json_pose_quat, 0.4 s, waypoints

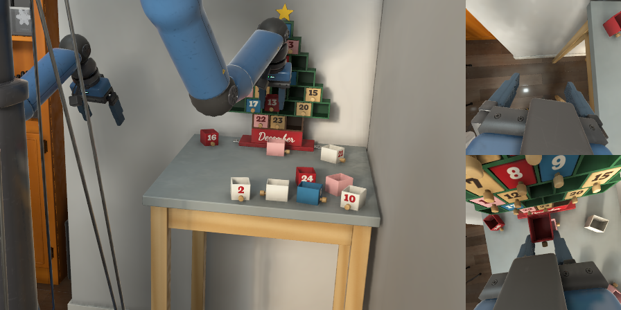R 705 -279 915, 46 8 -88, 16 -99 0, 40. L 549 149 863, 50 -5 -87, -9 -100 0, 94. Base. Camera -852 -652 1259, 91 28 -30, 30 -95 4
{"right": {"position": [0.705, -0.279, 0.915], "rotation": [0.020, -0.967, -0.075, -0.241], "gripper": 0.040}, "left": {"position": [0.549, 0.149, 0.863], "rotation": [0.012, 0.965, -0.041, 0.257], "gripper": 0.094}, "base": [0.000, 0.000, 0.000]}

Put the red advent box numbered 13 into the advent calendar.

{"right": {"position": [0.729, -0.288, 0.933], "rotation": [0.019, -0.967, -0.076, -0.241], "gripper": 0.034}}
